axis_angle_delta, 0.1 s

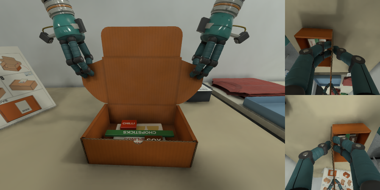R 541 -160 196, 1 26 -97, -100 3 0, 0, tips 0 -9 145, 12 7 147, -12 7 146. L 553 168 197, -2 -26 -96, 100 -4 0, 0, tips 0 7 146, 12 -8 147, -12 -8 146. Base. Head 0 24. Camera 200 0 274, 91 0 -41, 0 -100 0

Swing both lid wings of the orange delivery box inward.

right position: -0.2 0.0 0.1; rotation: 0.00 0.00 -1.00 2.0; thumb: 0.0 2.4 -1.4; index: 0.0 -2.0 -1.0; middle: 0.0 -1.7 -0.9
left position: -0.2 0.0 0.0; rotation: 0.00 0.00 1.00 2.0; thumb: 0.0 -2.4 -1.4; index: 0.0 2.0 -1.0; middle: 0.0 1.7 -0.9
head: 0.0 0.1
